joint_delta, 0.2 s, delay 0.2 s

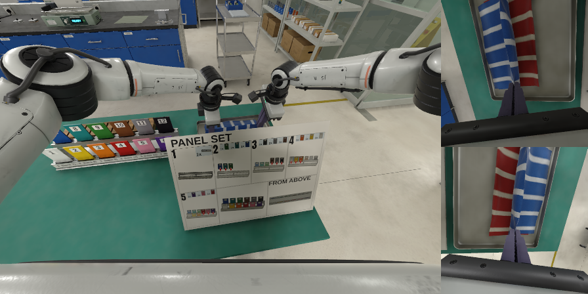R joints 99 20 -126 63 -74 52 -59, 646 -173 65, 25 5 -97, 96 15 26, 2. L joints 94 4 -116 61 -88 64 -22, 612 39 65, 25 5 -97, -95 -15 -26, 2. Torso joints 396. Base. Head 0 52. Camera 145 0 538, 62 0 -79, 0 -100 0

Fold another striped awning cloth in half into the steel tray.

R485512514517482516510498 L491507499521503498512499 T499
